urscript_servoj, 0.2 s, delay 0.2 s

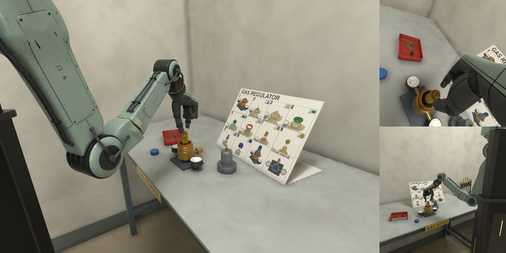R joints -59 8 117 2 -88 -3, 321 461 960, 0 0 -100, 45 89 0, 19, tips 19 31 148, 20 83 150, 8 54 77, -13 51 68. Torso joints 708. Base. Camera 365 -385 1235, -3 95 -31, 100 1 -6
servoj([-1.0351, 0.1446, 2.0362, 0.0436, -1.5350, -0.0542])
rq_move(214)
set_thumb([0.019, 0.031, 0.148])
set_index([0.020, 0.083, 0.150])
set_middle([0.008, 0.054, 0.077])
set_ring([-0.013, 0.051, 0.068])
set_torso([0.708])
set_base([0.000, 0.000, 0.0000])

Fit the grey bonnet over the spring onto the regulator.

servoj([-0.8123, 0.2234, 1.9921, 0.3194, -1.6371, -0.4277])
rq_move(175)
set_thumb([0.019, 0.019, 0.148])
set_index([0.019, 0.095, 0.150])
set_middle([0.008, 0.052, 0.088])
set_ring([-0.013, 0.048, 0.079])
